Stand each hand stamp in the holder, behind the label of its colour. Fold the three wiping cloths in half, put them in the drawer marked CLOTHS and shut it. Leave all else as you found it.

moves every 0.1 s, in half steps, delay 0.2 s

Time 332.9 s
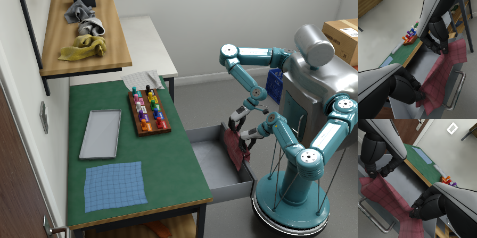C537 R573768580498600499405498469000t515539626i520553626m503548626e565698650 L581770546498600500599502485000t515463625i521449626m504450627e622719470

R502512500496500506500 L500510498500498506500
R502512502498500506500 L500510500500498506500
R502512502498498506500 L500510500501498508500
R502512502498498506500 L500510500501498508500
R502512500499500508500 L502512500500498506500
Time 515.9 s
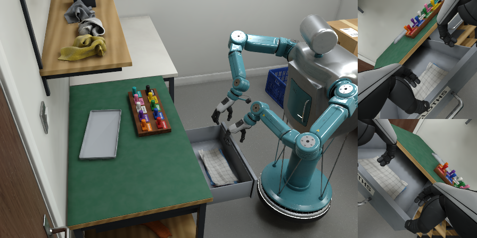C537 R561774608507600502406507466050t515515624i521579626m504580625e581692682 L572774566506600501599494514049t515485625i521421625m504421625e634731508

hold
hold
hold
Lt500497500i500501500m500501500
R500498502 L504500500t500495499
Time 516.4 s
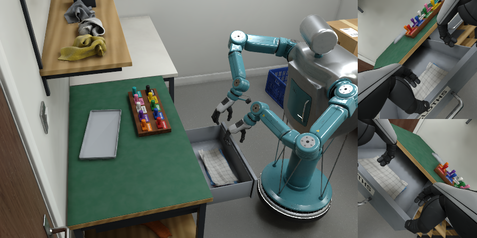C537 R561774607507600502406508466050t515515624i521579626m504580625e580692681 L571774566506600501599493514049t515485625i521421625m504421625e634731507

R500496506 L510498501500502504500t501486498i500507499m500504499
R499492510 L518498503499504508500t500499500i500501500m499500500
R497490514500500502500 L528498504499504510500t501491499i500506500m500504500
R497486518 L536498503499506512500t500505501i500499501m500501501
R500484522498500502500 L542498503499508514500
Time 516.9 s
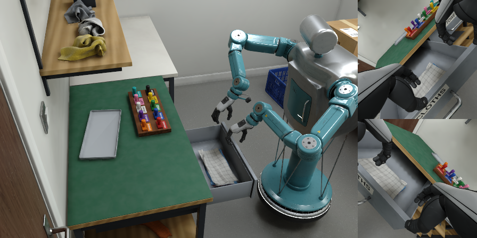C537 R561773609507600502406507466050t515515624i521579626m504580625e581692683 L574774566502600500599498513039t515477624i521425625m504423625e635731506

R500482522498500502500 L542496505499508516500
R498484522500500504500 L542498505499506516500
R496484522 L540500503499506516500t500499500i500503500m500503500
R498484522500500502500 L538504503499506516500t500494499i500504499m500502499
R498482524498500502500 L534506502497504518500t500498500i500502500m500502500e527510488
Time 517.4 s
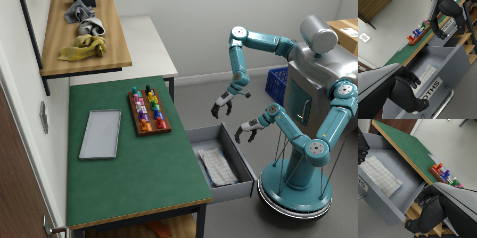C537 R560769615504600502406504466050t515515624i521579626m504580625e582689689 L584773567489599500599511507041t515481624i521425626m504425626e643734501

R498484524 L528512500497500520500t500494499i500504499m500502499
R496484524500500502500 L524518500500500522500t501489498i500508499m500505499
R498484524500500502500 L522522500500500524500t500502500i500499500m500501500
R498484526 L520522499498498526500i500497501
R496484526498502502500 L520522499498498526500m500498501
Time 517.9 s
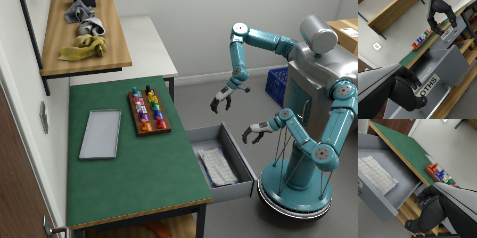C537 R559764621502600501406502466050t515515624i521579626m504580625e585687696 L591776567470595499595530504025t516471623i521433624m504430624e651738499

R496484526 L520522499498498526500
R498484524 L518524499498496526500e528522504
R500486524500500502500 L516524499498496526500
R498488522 L510524499498496524500
R497488520 L508526499498494524500
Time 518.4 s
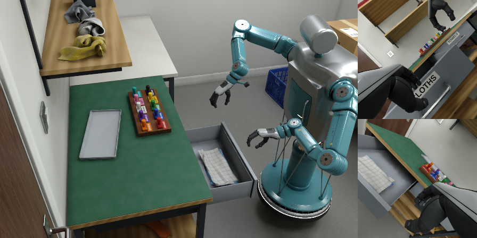C537 R558760628501600500406501467050t515515624i521579626m504580625e588685704 L596782567449586496585552506036t515479624i521428626m504428625e660745499

R497490518500502500500 L502528500498492524500
R497492516 L500530500498490524500
R497492516 L498530498496490522500
R499490514 L496530498496490522500
R499492514 L496530498496490522500
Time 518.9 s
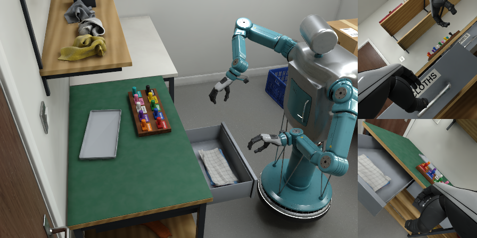C537 R557757633500600500405500468050t515515624i521579626m504580625e592684709 L596788566431572490571569510036t515479624i521428626m504428625e665752504

R499492514 L496530498496490522500
R499492514 L494528498497492520500e494522532
R499494512 L492526499497492518500e492518529
R499496510 L488522497499494512500
R498496506 L486518495
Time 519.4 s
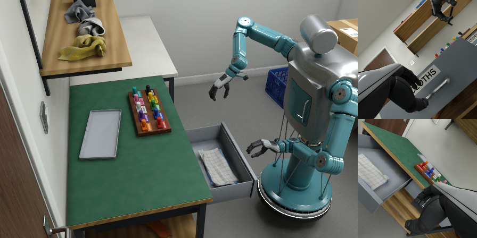C537 R557755637500600500405500468050t515515624i521579626m504580625e594684713 L594796566420557482555582512036t515479624i521428626m504428625e666759512

R498496504e504490504 L482514495500500502500
R500498504 L482512495
L484510497
R500500502 L490508497
L494504498
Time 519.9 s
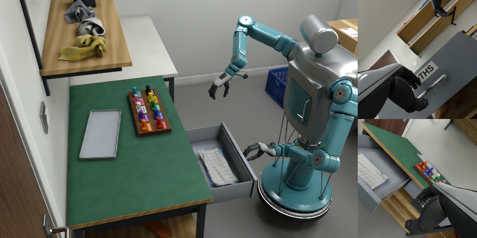C537 R557754638500600500405500467050t515515624i521579626m504580625e595683714 L590800564417553480551585513036t515479624i521428626m504428625e664761516

hold
L498500500
hold
hold
hold
L500502500
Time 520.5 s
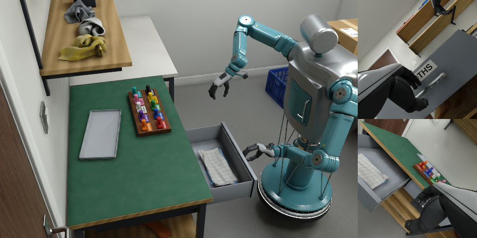C537 R557754638500600500405500468050t515515624i521579626m504580625e596683715 L589800564418553480551585513036t515479624i521428626m504428625e663761517

L498502498
L494504498
L490504497498498500500
L490504497
L490504497
L492504499
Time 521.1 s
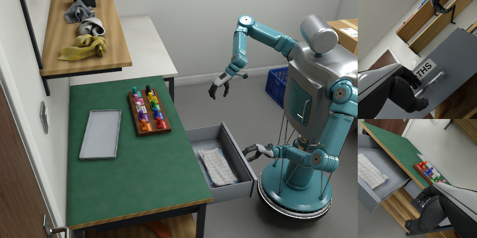C537 R557754638500600500405500468050t515515624i521579626m504580625e596683715 L587801564418553479551585513036t515479624i521428626m504428625e663761517

hold
hold
L500500500
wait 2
Lt500495500i500506500m500505500
hold
Li500506500m500505500
Lt500497501i500506500m500505500
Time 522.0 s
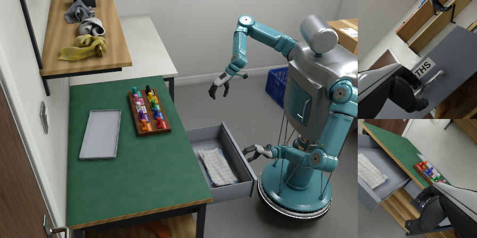C537 R557754638500600500405500468050t515515624i521579626m504580625e596683715 L586802563418553479551585513034t515478624i521429626m504429625e662761518

Lt500497501i500506500m500505500
Lt500496500i500506500m500505500
Lt500494500i500506500m500506500
L498500500502502498500t500494500i500506500m500505500
Lt500495500i500506500m500506500
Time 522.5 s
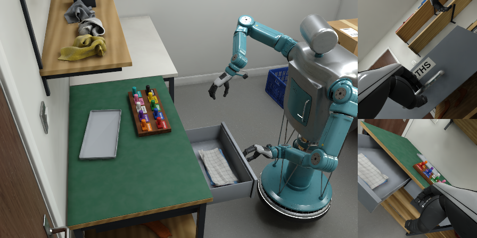C537 R557754638500600500405500468050t515515624i521579626m504580625e596683715 L586802563418553479551585513019t516472625i521439626m504437626e662761518

L500500498500500500500t500494500i500507500m500506500
Lt499496500m500506500
L500500500t499498499i500504499m500501499
Lt501486495i499511495m500503497
Lt503474489i498518491m500506495
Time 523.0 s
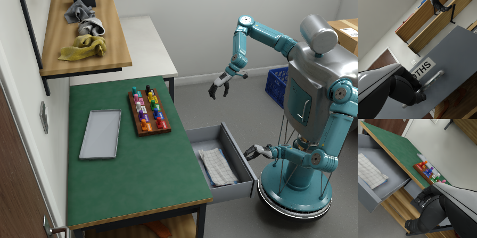C537 R557754638500600500405500468050t515515624i521579626m504580625e596683715 L586802563418553480552585513006t516466625i521446627m504446626e662761518

Lt504466484i498522488m500509495
L500500500
L496498500i498521489
L494496498m501508497
L490496497
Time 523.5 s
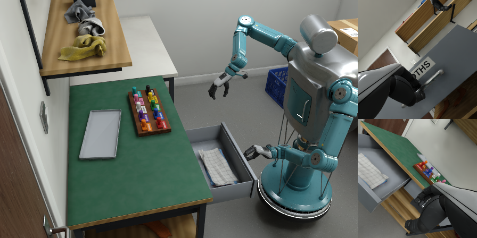C537 R557754638500600500405500468050t515515624i521579626m504580625e596683715 L585802563418554479552584513000t516463624i521449625m503448624e662761518

L484494495
R500500502 L477492494i499518491m501502499
L467492492i499516492m501502498e480494497
L459490491i499516492
L451488488
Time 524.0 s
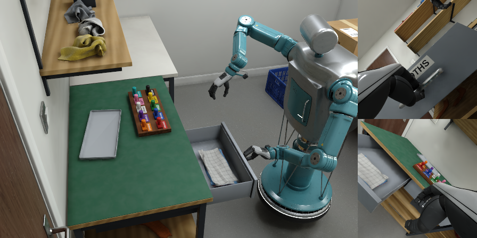C537 R557754638500600500405500468050t515515624i521579626m504580625e596683715 L583803562418554480552584513000t515462623i520454623m504454622e661761518

L447486486
L445486486m500501500
L445486486
L445486486
L445486486
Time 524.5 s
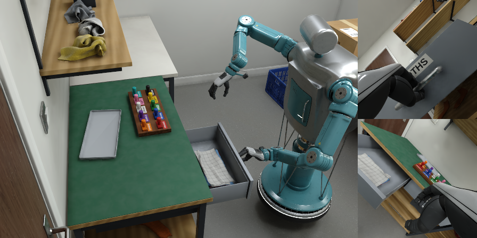C537 R557754638500600500405500468050t515515624i521579626m504580625e596683715 L574804560418553480552585512000t514462623i520455623m505456620e657760519

L445486486
L445486486e468486502
L445486486
L445486486
L445486486
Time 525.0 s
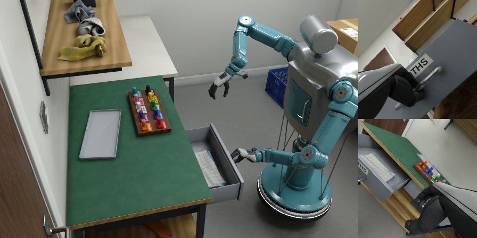C537 R557754638500600500405500468050t515515624i521579626m504580625e596683715 L564804558418553480552585512000t514462623i520455623m505456621e651759521

L445486486
L445486486
L445486486
L445486486
L445486486
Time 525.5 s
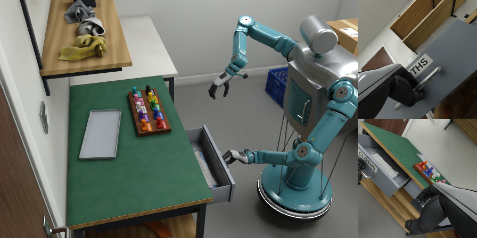C537 R557754638500600500405500468050t515515624i521579626m504580625e596683715 L553804555418553480552585512000t514462623i520455623m505456621e646758525

L445486486
L445486486
L447486486
L449486486
L451486488
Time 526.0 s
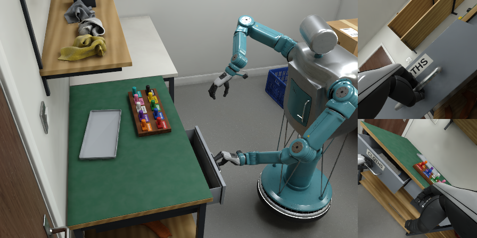C537 R557754638500600500405500468050t515515624i521579626m504580625e596683715 L542804552418553480552585512000t514462623i520455623m505456620e641756530

L457486487
L463486491
L469486490
L473486492
L477486494
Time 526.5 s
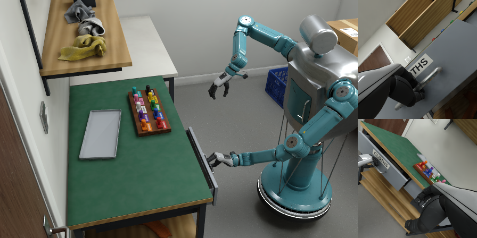C537 R557754638500600500405500468050t515515624i521579626m504580625e596683715 L534804550418553480552585512000t514462623i520455623m505456620e636755536

hold
L486486495
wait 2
B501500500
L492486497 B503500500
L498486498 B506500500
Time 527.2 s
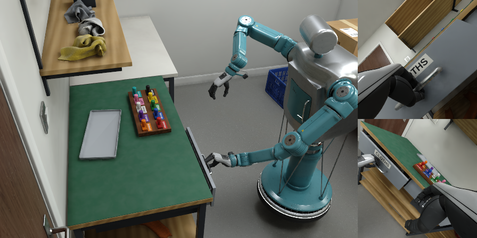C537 R557754638500600500405500468050t515515624i521579626m504580625e596683715 L531804550418553480552585512000t514462623i520455623m505456620e635754538

L504486500e500492478 B508500500
L508486501 B511500500
L512486501 B513500500
L514486501 B514500500
L514486503 B514500500
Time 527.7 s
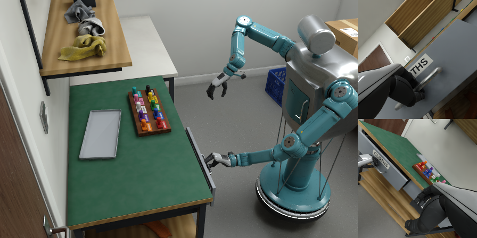C537 R554754637500600500405500468050t515515624i521579626m504580625e592683714 L531804550418553480552585512000t514462623i520455623m505456620e633754534

L514486503 B514500500
L514486503 B513500500
R500500500 L512486501 B512500500
L510486501 B511500500
L506486500 B509500500
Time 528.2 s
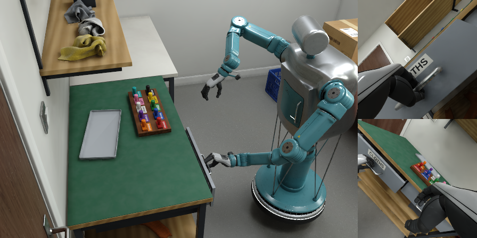C537 R546754636500600500405500468050t515515624i521579626m504580625e585683712 L531804549418553480552585512000t514462623i520455623m505456620e630756527

L500486498 B506500500
hold
hold
hold
L500500500500500500500
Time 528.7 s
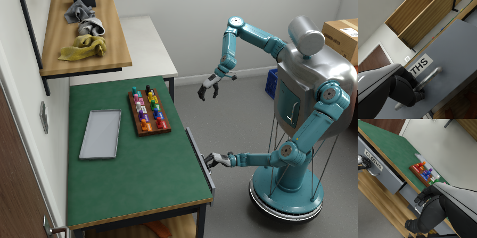C537 R542754634500600500405500468050t515515624i521579626m504580625e581683711 L531804549418553480552585513000t514462623i520455623m505456620e628757524

hold
L494498498
L488496497i499517491
L484498495
L477498494
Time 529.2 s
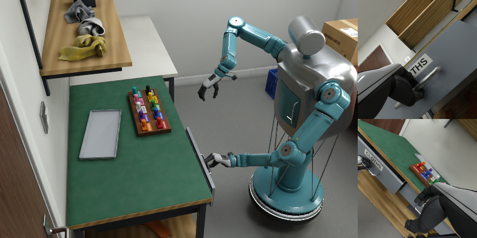C537 R542754635500600500405500468050t515515624i521579626m504580625e581683711 L531804550417553480551585512000t514461623i520454624m505455621e628757525

L473498492t505471486
L473498492
L475500492
L475500494
L475500494
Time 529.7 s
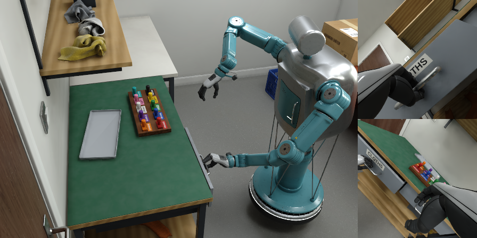C537 R542754635500600500405500468050t515515624i521579626m504580625e581683711 L528804549417553480551585512000t514461623i520455624m505455621e627756527

L477500494
L482500495
L486500495
hold
hold
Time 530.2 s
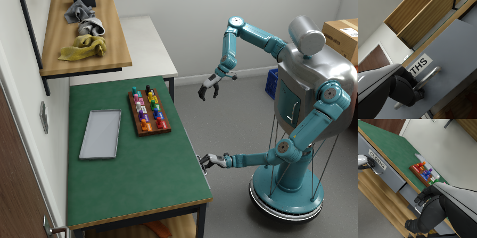C537 R542754635500600500405500468050t515515624i521579626m504580625e581683711 L525804548417552479551585512000t514461623i520455624m505455621e625756529

hold
L488500497
L486500495
L484500495
L484500495
L484500495
L484500495
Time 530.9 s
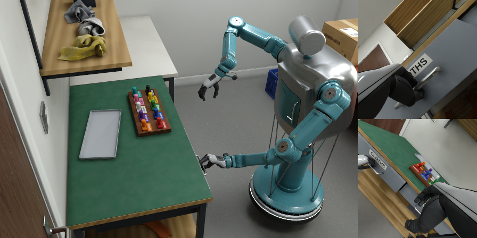C537 R542754635500600500405500468050t515515624i521579626m504580625e581683711 L525804548417553480551585512000t514461623i520455624m505455621e624756529

L484500495
L484500495
L484500495
L484500495
L484500495
